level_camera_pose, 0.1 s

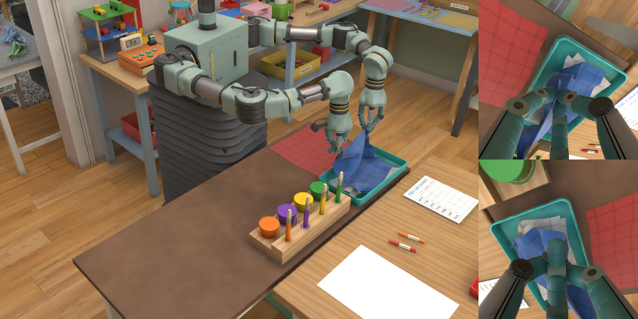R 315 881 1260, 6 100 -7, 10 6 99, 16, tips 0 5 139, -16 0 132, 23 -15 127. L 450 877 1400, -1 99 -14, 97 4 24, 0, tips 0 7 147, 8 -5 149, -6 -1 148. Base. Camera 1009, -1 59 81, 100 1 0
R579720565506600493510506599016t500500500i500500500m500500500 L612719600499599486597504524000t500500500i500500500m500500500 B500500500

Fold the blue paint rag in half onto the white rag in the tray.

R577720567505600495510505599016t500505496i503493500m498503504 L609719603498599487597505524013t500484491i477513485m522510485
